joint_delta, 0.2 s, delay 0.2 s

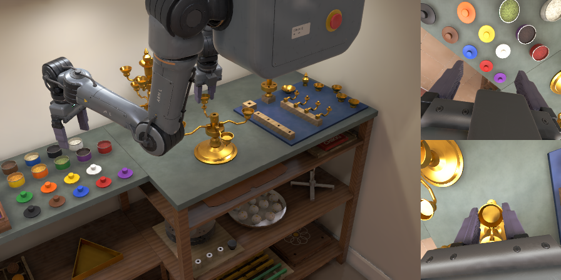R joints 76 17 -107 98 -70 -29 -4, 432 -52 162, 21 -2 -98, -11 -99 0, 40. L joints 10 3 21 97 -3 -107 16, 459 400 170, 0 0 -100, 57 -82 0, 94. Torso joints 655. Base. Camera -722 682 898, 70 -45 -56, -56 -82 -3

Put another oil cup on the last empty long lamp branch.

R496504497488517498480490
